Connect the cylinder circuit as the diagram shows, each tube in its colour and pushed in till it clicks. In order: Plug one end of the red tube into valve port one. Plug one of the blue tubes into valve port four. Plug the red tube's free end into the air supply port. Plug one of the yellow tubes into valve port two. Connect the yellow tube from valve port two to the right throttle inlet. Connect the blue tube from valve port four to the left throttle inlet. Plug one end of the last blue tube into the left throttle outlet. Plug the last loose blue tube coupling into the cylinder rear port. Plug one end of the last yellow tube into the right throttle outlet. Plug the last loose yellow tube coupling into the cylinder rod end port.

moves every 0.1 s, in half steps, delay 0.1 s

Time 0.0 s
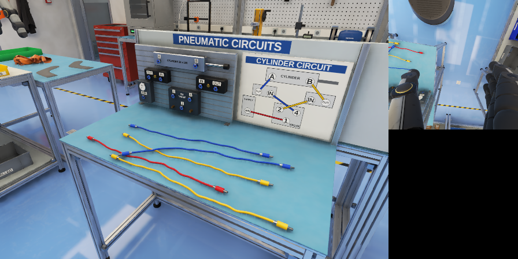C529 R338519463500600500409500541152t500408676i530590678m500590678r470590678e369367390

hold
Ri500503499r500503499
Ri500513494r500513494
Ri500520490r500520490
Ri500528482r500528482
Ri500522485r500522485
Ri500515489r500515489
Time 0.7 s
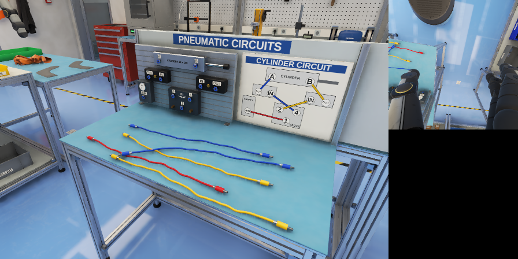C529 R338519463500600500409500541152t500407676i530613666m500590678r470613666e369367389

Ri500508494r500508494
hold
hold
R516500494t500504500m500497500
R540502483t500507500m500493500
R571504468500502500500t500510500m500490500
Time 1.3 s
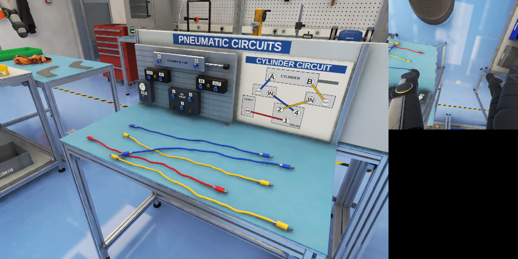C529 R339519463500600500409500541152t500408676i530624658m500590678r470624658e370367389

R592504458t500511500m500489500
R609506450500502500500t500510499m500490499
R619506446500504500500t500508499m500490499
R625508443t500506499m500489499
R627508444500504500500t500506500m500489500
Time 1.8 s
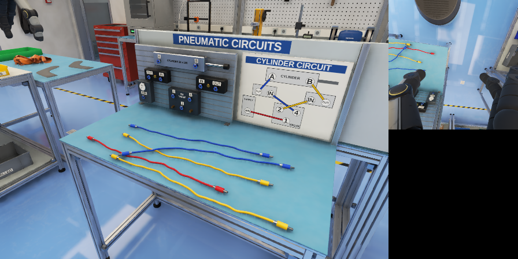C529 R362521452500600500409500542127t500423676i530623658m500573678r470623658e380363381

R625508443500506500500t500507500m500489500
R625506443498506499500t500508500m500489500
R627506442498506499500t500508500m500488500
R625506443t500509500m500488500
R625508443500506500500t500509500m500488498
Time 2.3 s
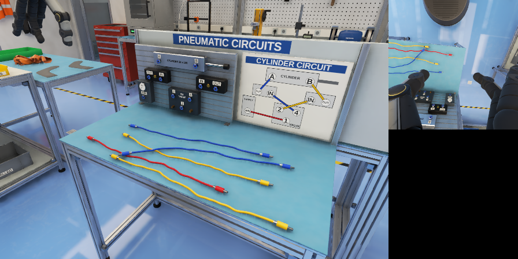C529 R394523438500600500411500546101t500432676i530623658m500557678r470623658e394360370

R625508443t500509500m500488492
R625508443498506499500t500509500m500488488
R625506443t500509500m500489485
R622508446499504497500t500509500m500490489
R619508446501504498500t500510497m500490494
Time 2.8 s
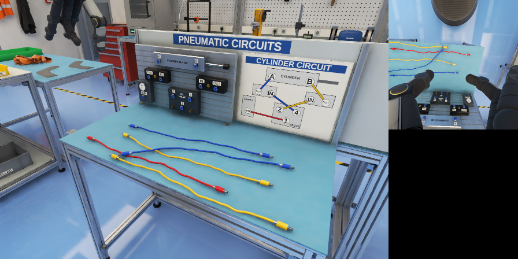C529 R425524424499600500413500550070t500444676i530623658m500537666r470623658e409361359

R608506451t500511491m500490498
R595504457500502500500t500512487m500495500
R565504471498502499500t500511484m500495500
R529502488t500510489
Rt500509494
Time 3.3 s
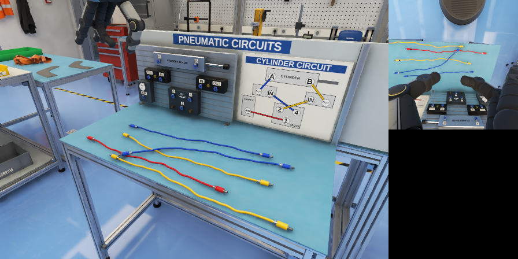C529 R451526412499600500414499552041t500461664i530623658m500526660r470623658e420364351

Rt500507498
Rt500506500
Rt500505501
R500500500t500504500i500501499m500497499r500501499 B502500500
Rt500501500m500501500 B511500500
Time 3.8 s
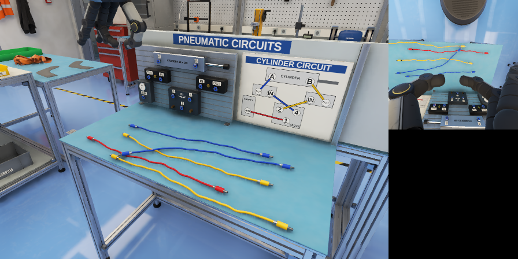C529 R451526412500600500415500552028t500472658i530623658m500523660r470623658e420364351

Rt500501499m500497499 B526500500
Rt500501500i500502498m500501500r500502498 B540500500
B546500500
Ri500503497r500503497 B539500500
B524500500
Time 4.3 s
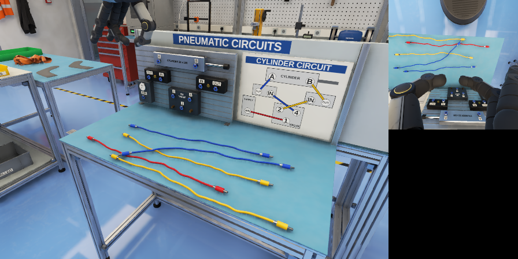C529 R457526425500600500415500552025t500474658i530622659m500522660r470622659e426364363

hold
hold
hold
hold
hold
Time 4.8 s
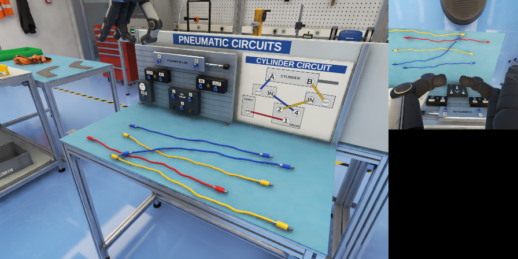C529 R459526430500600500415500552026t500474658i530622659m500523660r470622659e428364369

hold
hold
R500504500
R500516500e500516500
R500530500e500532500
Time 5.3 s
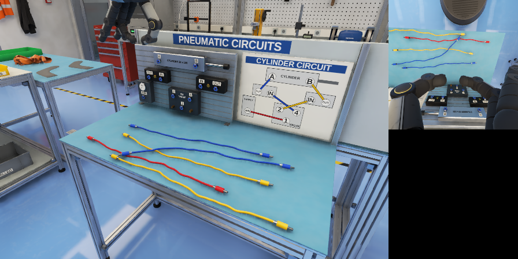C529 R459526430500600500415500552026t500474658i530622659m500523660r470622659e428364369

R500544500e500544500
R500554500e504550505
R500556500e504550505
R500548500e502546501
R500540500e498542499
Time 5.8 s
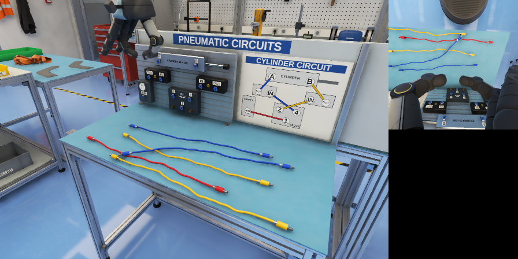C529 R459538430500600500415500552026t500474658i530622659m500523660r470622659e429375370

R498540499e498542499
R500544500e500544500
R500544500e500544500
R500542500e500544500
R500540500e498542499
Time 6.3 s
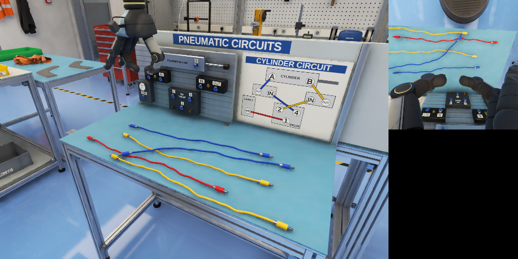C529 R459549430500600500415500552026t500474658i530622659m500523660r470622659e429386370

R500536500e496540495
R500522500e493530493
hold
R500500500
hold
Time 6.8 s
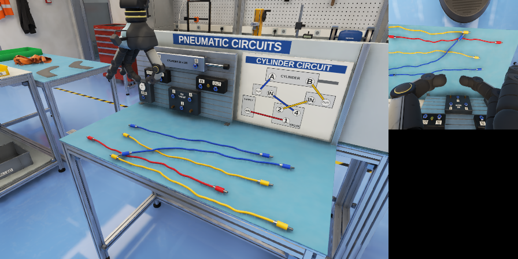C529 R459555430500600500415500552026t500474658i530622659m500523660r470622659e428394369

hold
hold
R489514491500480500500
R478530483500462500500
R474536478500448500500
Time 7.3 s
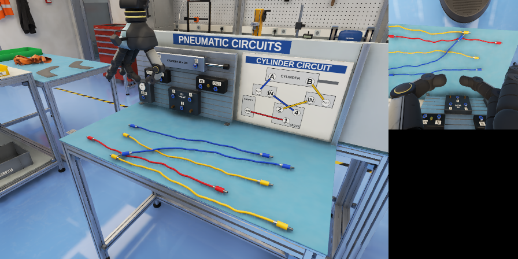C529 R459556429500600500412500548026t500474658i530622659m500523660r470622659e429394369

R478530483500444500500
R479526484500442500500
R483526486500442500500
R483524486500442500500
R484522487502444501500
